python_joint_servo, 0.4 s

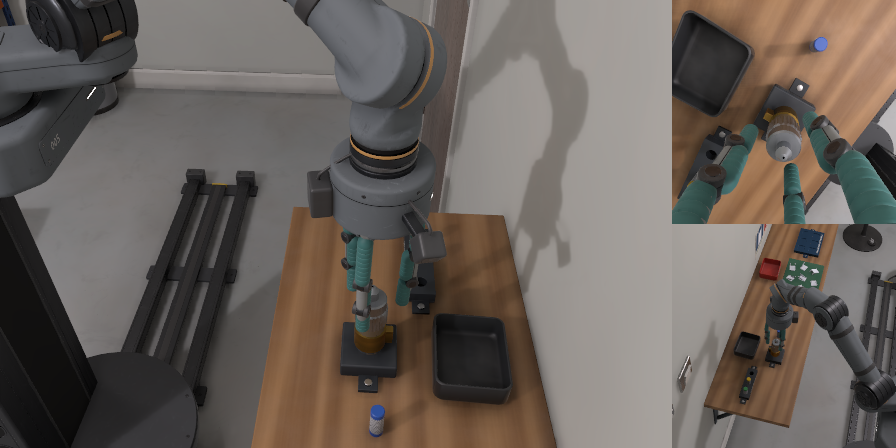R joints -18 52 48 74 -18 68 145, 584 -199 111, 0 1 -100, -31 -95 -1, 55. Torso joints 808. Camera 569 -668 637, -4 75 -66, 100 6 0
arm.servo_j([-0.315, 0.906, 0.837, 1.300, -0.316, 1.192, 2.531])
arm.gripper.move(0.055)
torso.move(0.808)

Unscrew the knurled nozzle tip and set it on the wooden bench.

arm.servo_j([-0.336, 0.932, 0.863, 1.315, -0.294, 1.132, 2.557])
